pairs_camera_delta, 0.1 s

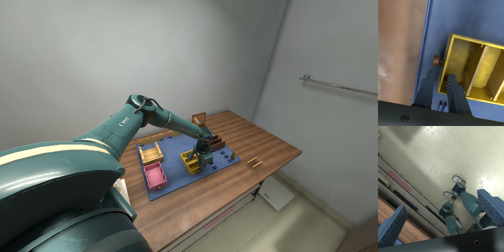R 432 173 109, 0 83 55, 0 55 -83, 110. L 67 215 724, 0 83 56, -44 -50 75, 20. Base. Head 40 34. Camera 624, 0 -83 -56

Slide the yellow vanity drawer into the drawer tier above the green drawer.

R: position x=+0 y=+0 z=+0 | L: position x=+0 y=+7 z=+4 rotation rx=+0.5 ry=+0.0 rz=+0.0 | base forward=+0 left=+0 turn_left=+0.0
